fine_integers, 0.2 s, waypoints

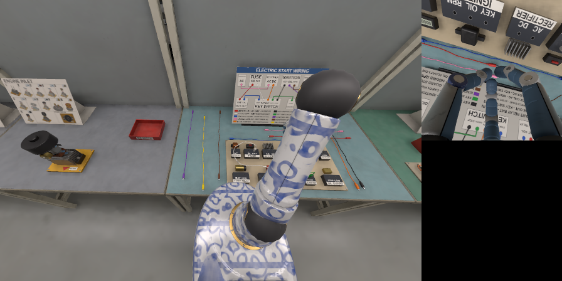R 483 -266 153, 22 -7 -97, 28 96 0, 8, tips 0 -8 147, 12 7 147, -12 7 146. Base. Head 0 55. Camera 12 152 770, 57 0 -82, 0 -100 0
48297,-26582,15295,4117,28819,-493,785,0,-782,14650,1193,674,14659,-1244,698,14611,0,0,0,-3,9603

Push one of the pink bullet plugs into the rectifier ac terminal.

48277,-26632,15301,4116,28820,-475,756,0,-798,14625,1184,673,14662,-1234,694,14614,-97,-3022,17,-4,9603
